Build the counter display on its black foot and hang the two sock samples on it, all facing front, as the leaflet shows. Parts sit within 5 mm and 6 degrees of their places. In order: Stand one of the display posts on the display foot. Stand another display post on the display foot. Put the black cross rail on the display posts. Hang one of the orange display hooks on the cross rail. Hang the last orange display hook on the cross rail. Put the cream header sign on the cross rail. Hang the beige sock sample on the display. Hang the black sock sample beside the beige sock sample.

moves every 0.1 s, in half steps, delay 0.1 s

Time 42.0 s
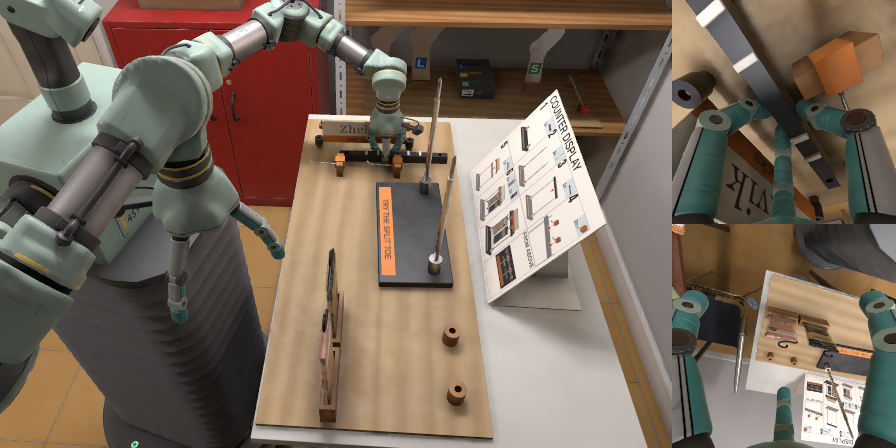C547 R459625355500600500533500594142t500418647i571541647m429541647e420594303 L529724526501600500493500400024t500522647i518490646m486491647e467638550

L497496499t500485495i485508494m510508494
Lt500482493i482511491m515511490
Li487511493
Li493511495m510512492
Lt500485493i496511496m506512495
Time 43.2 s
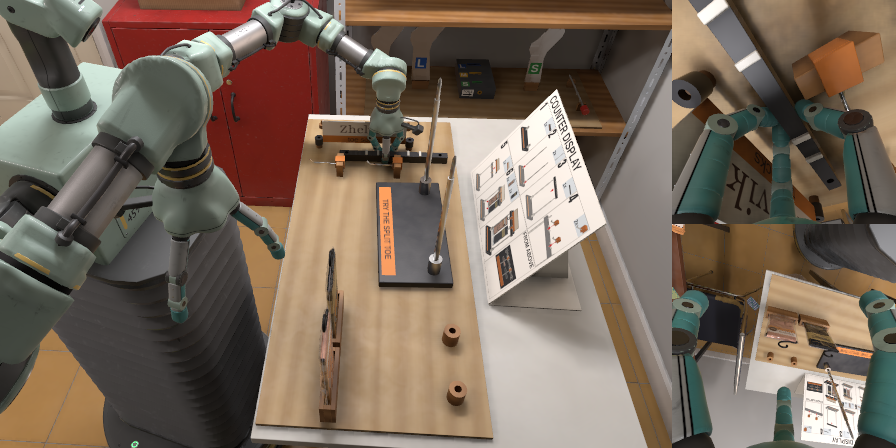C547 R459625355500600500533500594142t500418647i571541647m429541647e420594303 L529722526501600500494500400013t500521647i508492644m492492644e467637550

L492374479498464501500
L488358468497454499500i499513495m501513496
L488354457497450499500
L489356447499448498500
L490358440499446498500t500482491i499513496m500513496
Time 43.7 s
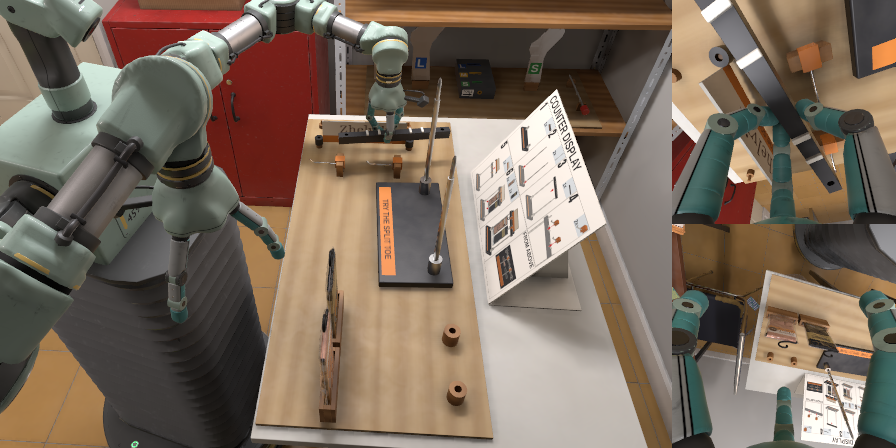C547 R459625355500600500533500594142t500418647i571541647m429541647e420594303 L528698522501600499519499402013t500521647i509493644m492492644e464633552

L493360432499446498500e527452478
L493362428497446499500
L495364422497446499500
L497368419499446498500
L503372411499448498500
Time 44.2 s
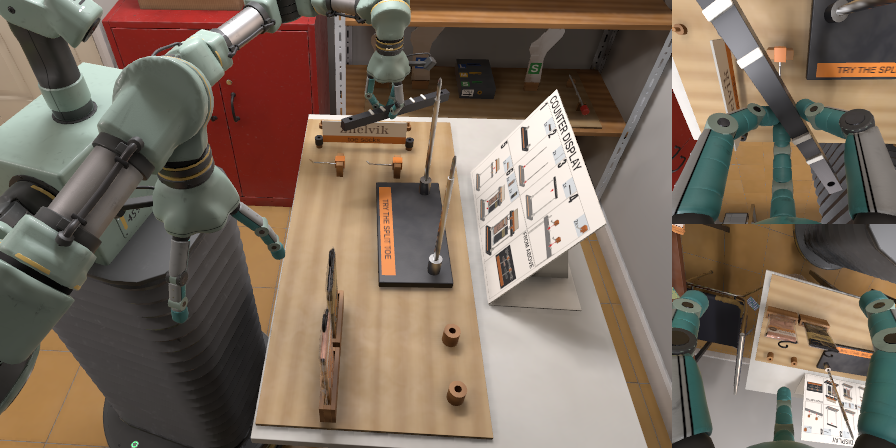C547 R459625355500600500533500594142t500418647i571541647m429541647e420594303 L527674510503600498550497413013t500521647i509493644m492493644e467625549

L507374407499448498500
L512378403499448498500
L514384399499446498500
L521390394499446498500
L528396390499446498500
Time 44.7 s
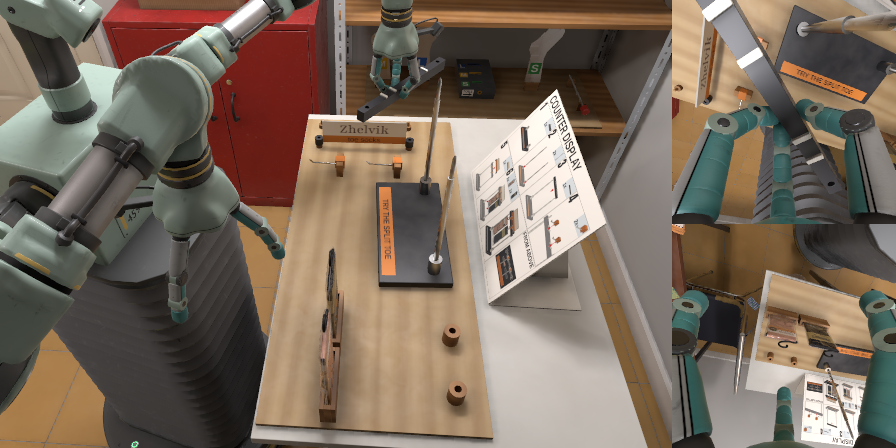C547 R459625355500600500533500594142t500418647i571541647m429541647e420594303 L529650492504600499577496437013t500521647i509493644m492493644e477612538

L536404384499446498500
L543416380501448497500t500480491i500512497m500512497
L554434375501448497500
L561452376501448497500
L567480388500452496500
